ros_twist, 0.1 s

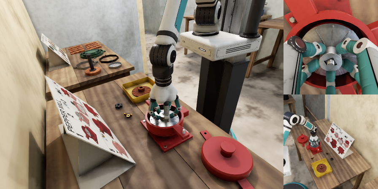R 479 351 85, 0 0 -100, -39 92 0, 40, tips 0 -28 145, 26 -8 145, 16 22 145, -17 23 145, -27 -9 145. Camera 675 816 517, -20 -82 -54, -95 30 -10

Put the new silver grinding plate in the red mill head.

twist: {linear: {x: 0.000, y: -0.001, z: 0.124}, angular: {x: 0.00, y: 0.00, z: 0.00}}
gripper: {position: 0.057}
thumb: {thumb_x: 0.000, thumb_y: 0.000, thumb_z: 0.000}
index: {index_x: 0.000, index_y: 0.000, index_z: 0.000}
middle: {middle_x: 0.000, middle_y: 0.000, middle_z: 0.000}
ring: {ring_x: 0.000, ring_y: 0.000, ring_z: 0.000}
little: {little_x: 0.000, little_y: 0.000, little_z: 0.000}
